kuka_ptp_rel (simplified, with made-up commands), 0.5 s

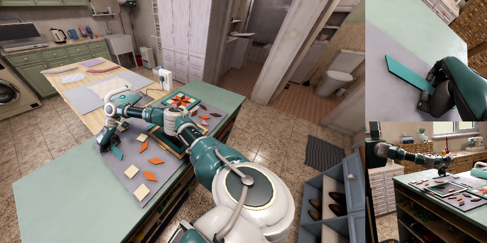R joints 69 27 -72 53 106 -73 -75, 637 -92 11, -1 -1 -100, -3 100 -1, 10, tips 17 28 106, 18 63 108, 7 44 72, -10 40 64, -21 39 58. Torso joints 728. Base. Head -48 44. Camera 109 -65 574, 48 -54 -70, -75 -66 0

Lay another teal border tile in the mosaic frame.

PTP_REL {A1 0.56, A2 3.07, A3 0.80, A4 4.04, A5 0.05, A6 -0.47, A7 2.69}
GRIP(0.0)
SET_thumb({thumb_x 0.6, thumb_y 2.3, thumb_z -0.3})
SET_index({index_x 0.4, index_y -2.5, index_z 0.2})
SET_middle({middle_x 0.1, middle_y 0.1, middle_z -4.6})
SET_ring({ring_x 0.1, ring_y -0.2, ring_z -4.4})
SET_little({little_x -0.1, little_y 0.1, little_z -2.5})
